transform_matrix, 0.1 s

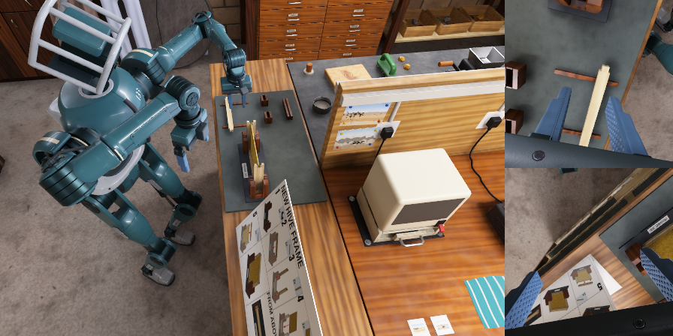R 388 -80 334, 0 0 -100, 0 100 0, 110. L 345 322 157, 0 0 -100, -88 -47 0, 40. Base. Camera 745 -588 1045, -21 57 -79, 94 35 0
right matrix: -1.000 -0.001 -0.001 0.388 -0.001 1.000 0.002 -0.080 0.001 0.002 -1.000 0.334; gripper: 0.110
left matrix: 0.469 -0.883 0.000 0.345 -0.883 -0.469 -0.001 0.322 0.001 0.000 -1.000 0.157; gripper: 0.040
base: 0.000 0.000 0.000

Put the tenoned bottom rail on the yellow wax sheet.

right matrix: -1.000 -0.001 0.000 0.389 -0.001 1.000 0.001 -0.080 0.000 0.001 -1.000 0.334
left matrix: 0.469 -0.883 0.000 0.315 -0.883 -0.469 -0.001 0.351 0.001 0.000 -1.000 0.121
